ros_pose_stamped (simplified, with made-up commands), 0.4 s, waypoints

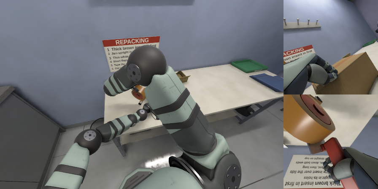R 625 -241 266, 56 -83 7, 51 27 -82, 0, tips 16 37 101, 23 42 103, 4 22 84, -7 17 76. L 444 -376 115, 7 -76 -64, -56 50 -66, 0, tips 12 -33 104, 17 -40 105, 3 -45 105, -11 -49 102. Base. Head -30 46. Camera 124 -39 647, 60 -34 -72, -49 -87 0
right_pose: {position: {x: 0.6252, y: -0.2413, z: 0.2658}, orientation: {x: 0.006, y: 0.681, z: -0.603, w: 0.415}}
right_gripper: {position: 0.0000}
right_thumb: {thumb_x: 0.0155, thumb_y: 0.0373, thumb_z: 0.1012}
right_index: {index_x: 0.0227, index_y: 0.0421, index_z: 0.1034}
right_middle: {middle_x: 0.0042, middle_y: 0.0223, middle_z: 0.0844}
right_ring: {ring_x: -0.0071, ring_y: 0.0173, ring_z: 0.0756}
left_pose: {position: {x: 0.4437, y: -0.3757, z: 0.1151}, orientation: {x: 0.279, y: -0.862, z: 0.413, w: 0.091}}
left_gripper: {position: 0.0000}
left_thumb: {thumb_x: 0.0118, thumb_y: -0.0334, thumb_z: 0.1041}
left_index: {index_x: 0.0172, index_y: -0.0403, index_z: 0.1049}
left_middle: {middle_x: 0.0033, middle_y: -0.0447, middle_z: 0.1051}
left_ring: {ring_x: -0.0107, ring_y: -0.0491, ring_z: 0.1017}
base: {forward: 0.0000, left: 0.0000, turn_left: 0.000}
head: {pan: -0.516, tilt: 0.802}

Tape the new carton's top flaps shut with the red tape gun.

right_pose: {position: {x: 0.6257, y: -0.2409, z: 0.2650}, orientation: {x: 0.002, y: 0.680, z: -0.606, w: 0.412}}
right_thumb: {thumb_x: 0.0144, thumb_y: 0.0503, thumb_z: 0.0954}
right_index: {index_x: 0.0167, index_y: 0.0307, index_z: 0.0979}
right_middle: {middle_x: 0.0043, middle_y: 0.0212, middle_z: 0.0828}
right_ring: {ring_x: -0.0070, ring_y: 0.0165, ring_z: 0.0729}
left_pose: {position: {x: 0.4444, y: -0.3761, z: 0.1082}, orientation: {x: 0.281, y: -0.864, z: 0.407, w: 0.091}}
left_thumb: {thumb_x: 0.0137, thumb_y: -0.0402, thumb_z: 0.1020}
left_index: {index_x: 0.0168, index_y: -0.0356, index_z: 0.1033}
left_middle: {middle_x: 0.0034, middle_y: -0.0405, middle_z: 0.1047}
left_ring: {ring_x: -0.0107, ring_y: -0.0493, ring_z: 0.1020}
base: {forward: 0.0001, left: 0.0000, turn_left: 0.000}
